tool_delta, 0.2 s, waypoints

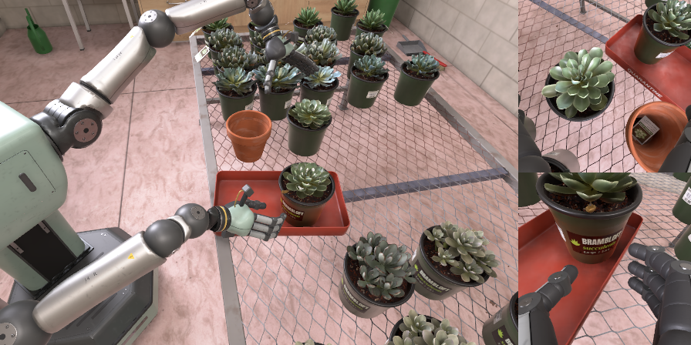R 51 686 465, 77 48 41, 54 -17 -82, 59, tips 0 -41 145, 23 36 147, 0 36 147, -23 36 147. L 124 536 871, 45 71 -54, -76 -1 -65, 126, tips 0 99 128, 23 -99 131, 0 -98 131, -23 -99 131. Camera 801, 2 74 67, 100 -3 0

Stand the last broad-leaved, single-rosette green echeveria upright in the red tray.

R494501502499495498485t500508499i500497500m500497500r500496499 L497478506501492499500t500500500i500499500m500499500r500500500
